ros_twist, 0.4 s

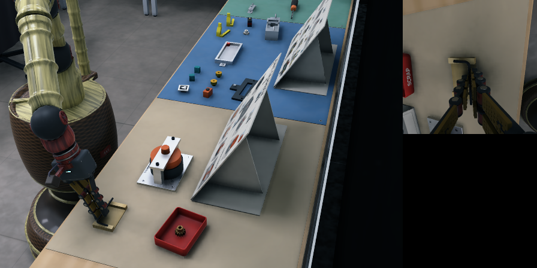R 578 -424 26, 33 7 -94, -92 -19 -34, 4. Base. Camera 1268 -1045 933, -41 68 -60, 86 51 -2

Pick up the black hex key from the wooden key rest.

twist: {linear: {x: -0.032, y: -0.008, z: 0.042}, angular: {x: -0.17, y: 0.76, z: 0.02}}
gripper: {position: 0.000}
cmd_vel: {linear: {x: 0.000, y: 0.000}, angular: {z: 0.000}}
